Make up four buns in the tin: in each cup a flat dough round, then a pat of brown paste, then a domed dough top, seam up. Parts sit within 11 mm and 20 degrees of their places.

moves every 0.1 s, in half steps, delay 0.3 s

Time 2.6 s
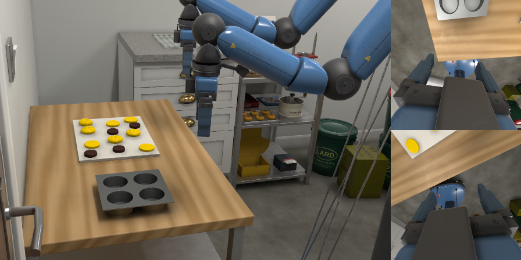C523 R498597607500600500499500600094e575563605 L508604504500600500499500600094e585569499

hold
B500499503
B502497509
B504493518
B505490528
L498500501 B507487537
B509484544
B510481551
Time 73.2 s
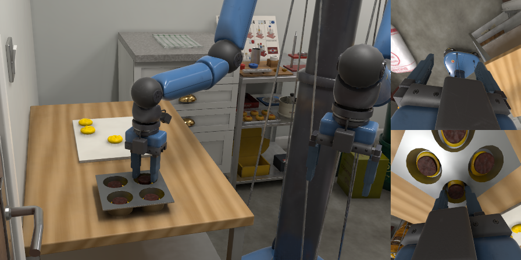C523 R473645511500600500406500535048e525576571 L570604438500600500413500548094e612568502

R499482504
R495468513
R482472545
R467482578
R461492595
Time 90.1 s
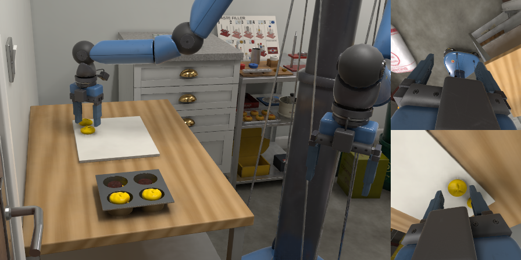C523 R419643596500600500406501535059e498568593 L570604438500600500413500548094e612568502

hold
hold
R498516500
R499530498
R500528498
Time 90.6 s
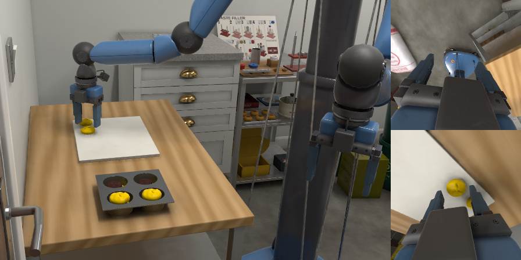C523 R420644596500600500406500535059e498568593 L570604438500600500413500548094e612568502

R500520500500500500485
R500512500
R500506500
hold
hold
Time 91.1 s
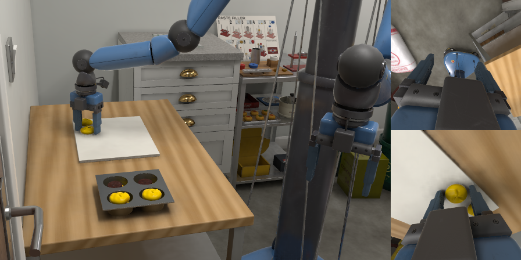C523 R419650596500600500406500535059e495567593 L570604438500600500413500548094e612568502

hold
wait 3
R500482500
R503462497
R511448472
R521446443
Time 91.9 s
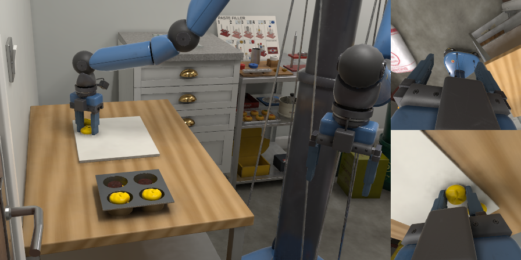C523 R419651596500600500406500535044e495567593 L570604438500600500413500548094e612568502

R533464420
R539484403
R539496396
R539500398
R540502399
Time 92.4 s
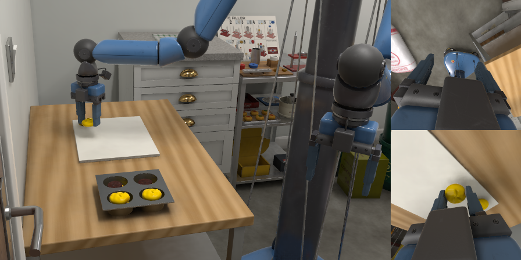C523 R424639584500600500406500534044e503571589 L570604438500600500413500548094e612568502

R539500398
R540500399
R540498399
R539498396
R539500396
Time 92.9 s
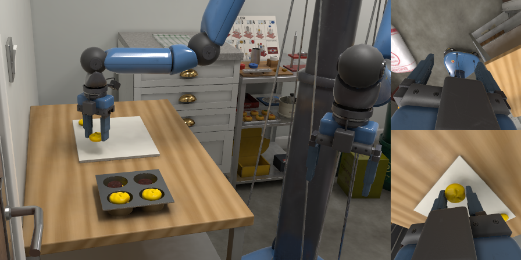C523 R435639556500600500406500535044e510574581 L570604438500600500413500548094e612568502

R539500398
R539500398
R538500402
R536502410
R526508432
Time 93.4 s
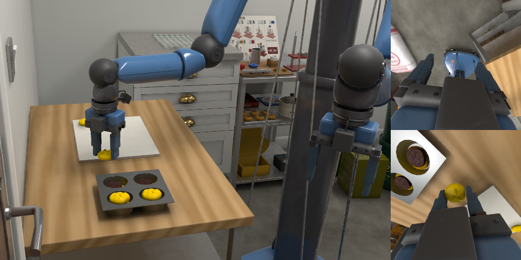C523 R446639527500600501406500535044e512572571 L570604438500600500413500548094e612568502

R517514459
R509510482
hold
hold
hold
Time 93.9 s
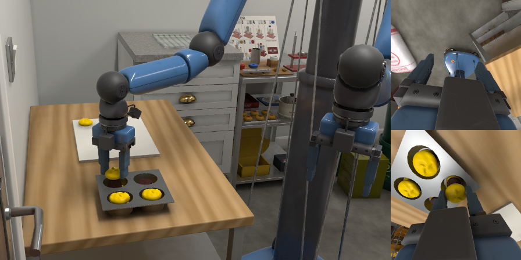C523 R454641506500600501406500535044e511569561 L570604438500600500413500548094e612568502

hold
R500512500
R500522502500500502515
R500516502
R500506500500500500500
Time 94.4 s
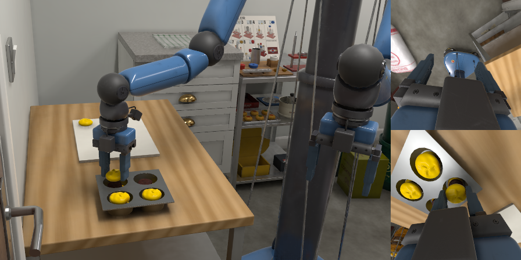C523 R455641505500600500406500535044e511569561 L570604438500600500413500548094e612568502

hold
hold
hold
R499484504
R495470511
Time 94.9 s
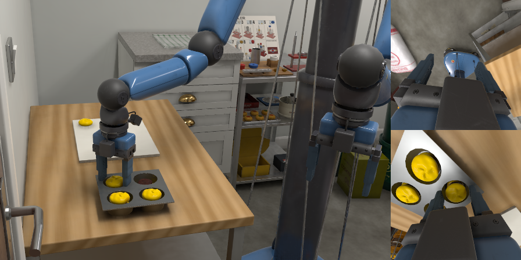C523 R454645505500600500406500535059e510568560 L570604438500600500413500548094e612568502

R484472539
R474480570
R469488589
R465496594
R465500596
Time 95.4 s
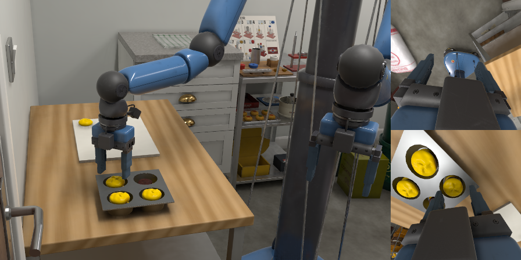C523 R453640509500600500406500535059e511570563 L570604438500600500413500548094e612568502

R465500596
R465500594
R465500594
R465500594
R465500596
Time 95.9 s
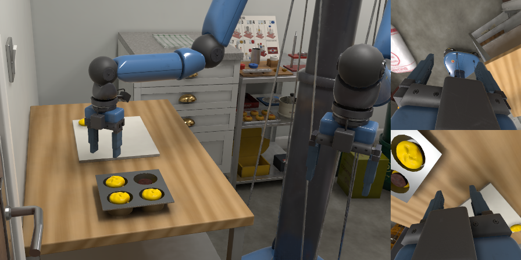C523 R443639535500600499406500535059e513573575 L570604438500600500413500548094e612568502

R465500596
R463498596
R463498596
R465498596
R467500595
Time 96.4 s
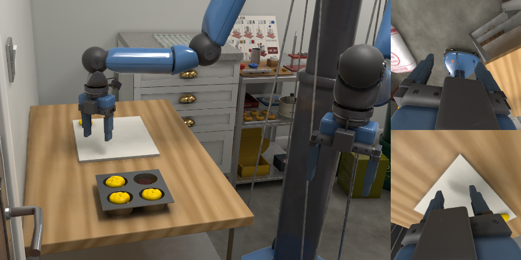C523 R433639562500600499406500534059e510574583 L570604438500600500413500548094e612568502

R465500594
R465500594
R465500594
R466508590
R468516583
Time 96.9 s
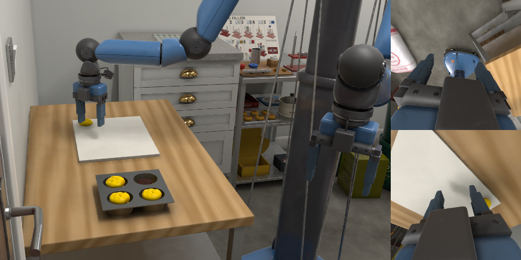C523 R423639589500600499406500535059e503571591 L570604438500600500413500548094e612568502

R479520559
R490520532
R495514511
hold
R500498498
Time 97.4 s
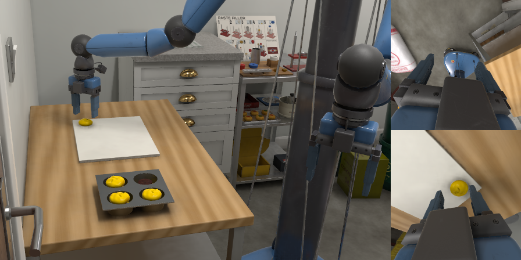C523 R415642611500600499406500535059e491564599 L570604438500600500413500548094e612568502

hold
R500502500
R500516500
R499528498
R499528498
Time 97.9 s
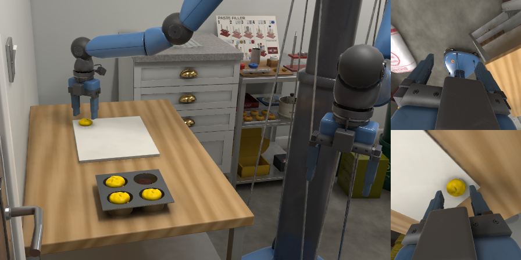C523 R414644613500600500406500535059e490563600 L570604438500600500413500548094e612568502

R500522500500500500485
R500512500
R500504500
hold
hold
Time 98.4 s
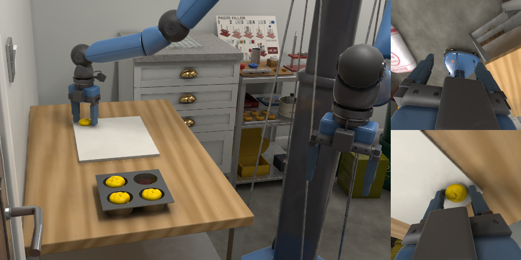C523 R414650613500600500406500535059e487561600 L570604438500600500413500548094e612568502

hold
hold
hold
R502482500
R505462497
R515450475
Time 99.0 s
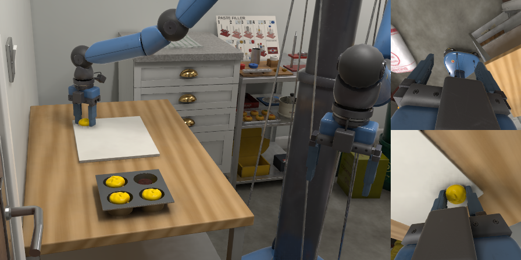C523 R414651612500600500406500535044e487560601 L570604438500600500413500548094e612568502

R529446450
R543464429
R552484412
R553496406
R553500406
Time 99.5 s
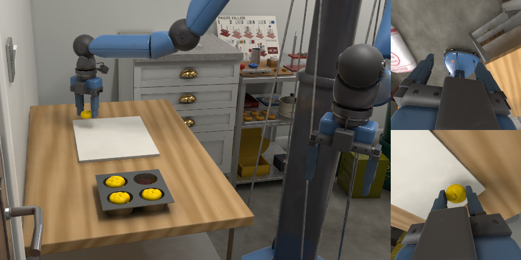C523 R418639605499600500406500535044e496567597 L570604438500600500413500548094e612568502

R554502409
R553502408
R553500408
R554500409
R554500409
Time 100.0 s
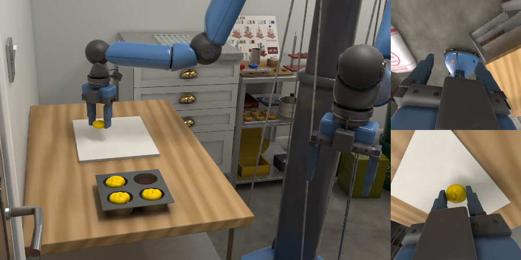C523 R433639579500600500406500535044e512575589 L570604438500600500413500548094e612568502

R553500408
R553500408
R553500408
R554500409
R553500408
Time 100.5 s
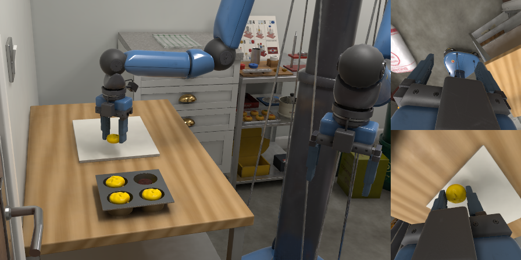C523 R448639554500600500406499535044e522577584 L570604438500600500413500548094e612568502

R553500406
R553498408
R552500410
R546504417
R534510441
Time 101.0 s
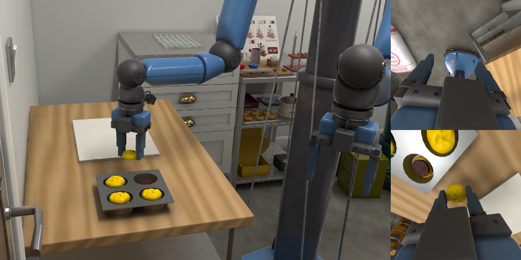C523 R464639528500600500406499535044e526577579 L570604438500600500413500548094e612568502

R520514464
R508508484
R503502497
hold
hold
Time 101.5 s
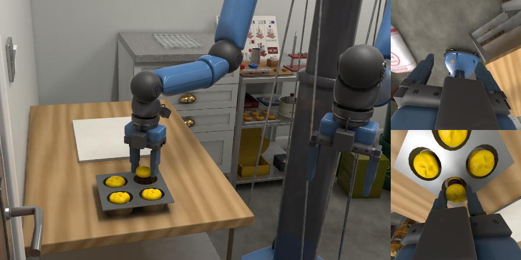C523 R473641511500600500406500535044e525576572 L570604438500600500413500548094e612568502

hold
R500512500
R500524500500500500515
R500516500
R500504500
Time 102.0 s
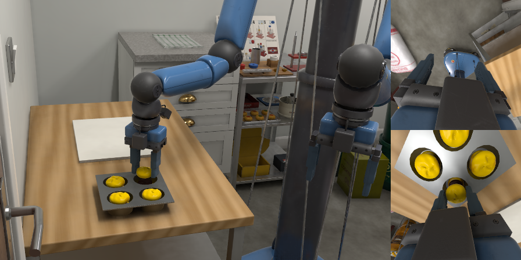C523 R473642511500600500406500535044e525576571 L570604438500600500413500548094e612568502

hold
hold
hold
R502486500
R505472503500500500535
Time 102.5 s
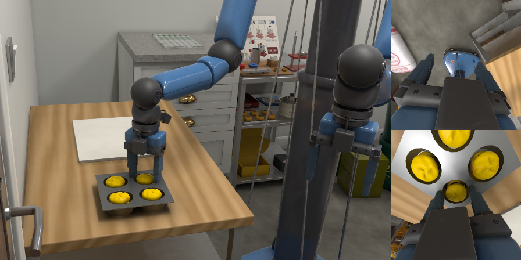C523 R473645511500600500406500535059e525576571 L570604438500600500413500548094e612568502

R519456513
R535444525
R550446538
R565454546
R573464552
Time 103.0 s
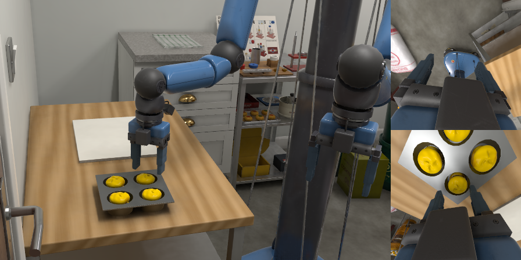C523 R476637513500600500406500535059e527577573 L570604438500600500413500548094e612568502

R573472552
R569480551
R565486546
R549490533
R529494522
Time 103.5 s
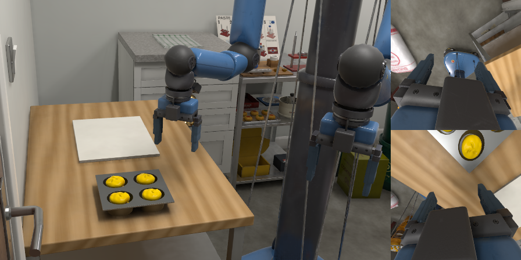C523 R495626526499600500406500535094e540580588 L571604438500600500413500548094e612568502

R514498510
hold
hold
R498500500
hold
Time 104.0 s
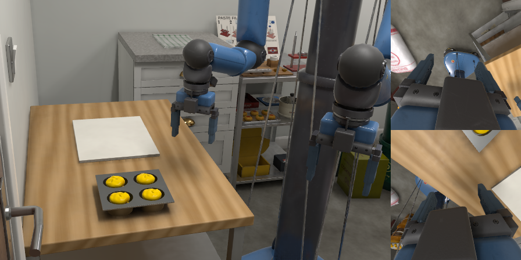C523 R504625533500600500406500535094e547579599 L571604438500600500413500548094e612568502

hold
hold
hold
hold
hold
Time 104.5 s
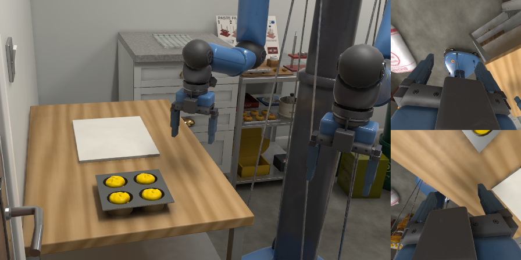C523 R504625533500600500406500535094e547579599 L570604438500600500413500548094e612568502

hold
hold
hold
hold
hold
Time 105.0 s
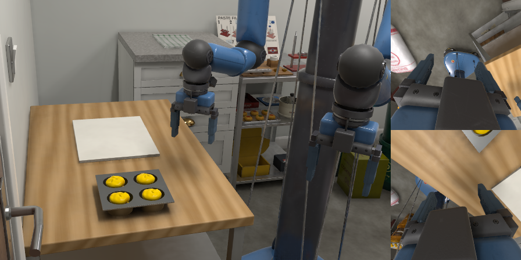C523 R504625532500600500406500535094e547579599 L570604438500600500413500548094e612568502

done
